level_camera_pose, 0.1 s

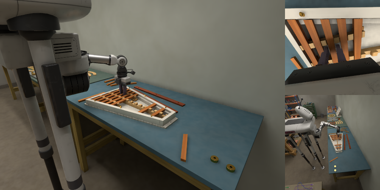R -136 423 1034, -1 100 0, 75 1 -66, 24. Base. Camera 468, 0 39 92, 100 1 0
R466606509499600500575501434024 B500500500

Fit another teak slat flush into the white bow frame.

R466604509
